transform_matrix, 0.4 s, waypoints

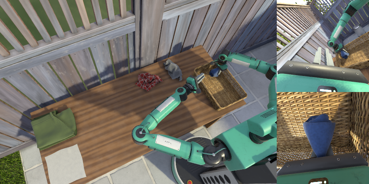R 625 -358 851, -21 1 -98, 98 0 -21, 15. L 529 -4 1200, 29 -96 0, -52 -15 -84, 11. Base. Camera 119 675 2326, 39 -19 -90, -43 -90 1
right matrix: -0.002 0.977 -0.213 0.625 1.000 0.004 0.010 -0.358 0.011 -0.213 -0.977 0.851; gripper: 0.015
left matrix: -0.805 -0.520 0.287 0.529 -0.242 -0.155 -0.958 -0.004 0.542 -0.840 -0.001 1.200; gripper: 0.011
base: 0.000 0.000 0.000

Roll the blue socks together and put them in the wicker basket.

right matrix: -0.002 0.968 -0.249 0.631 1.000 0.005 0.010 -0.358 0.011 -0.249 -0.968 0.842; gripper: 0.012
left matrix: -0.806 -0.517 0.289 0.529 -0.243 -0.156 -0.957 -0.003 0.540 -0.842 0.001 1.200
